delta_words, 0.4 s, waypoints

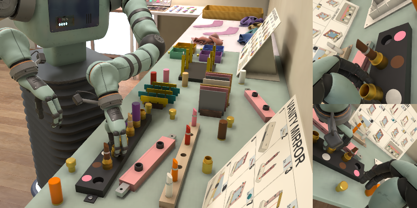R -267 378 691, 0 100 0, 78 0 -62, 49, tips 12 8 105, 20 70 105, 5 70 106. L -100 475 701, 0 100 0, -52 0 85, 23, tips 12 -20 105, 21 -56 105, 5 -55 105. Base. Camera 513, 1 43 90, 100 -1 0

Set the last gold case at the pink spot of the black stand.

R right 0 open 1t500500500i500500500m500500500 L right 13 up 30 away 7 open 26t500511500i500486500m500485500 B500500500
